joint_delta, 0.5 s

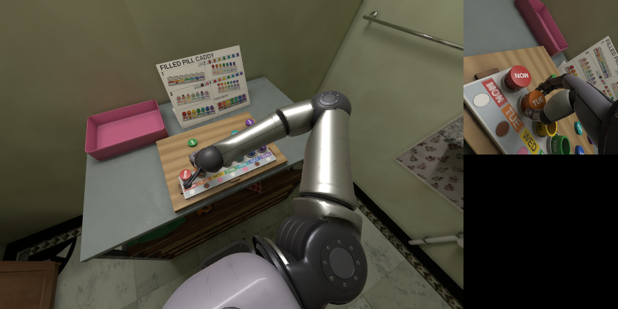R joints 110 47 58 132 49 61 -92, 432 -52 75, 0 0 -100, 98 19 0, 36, tips 13 14 104, 20 63 105, 5 63 105, -8 36 47. Torso joints 768. Base. Head -26 55. Camera 115 -33 590, 52 -25 -82, -44 -90 0

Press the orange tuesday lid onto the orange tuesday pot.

R517506505502526501484526t500486500i500514500m500514500r500499504 B500500500
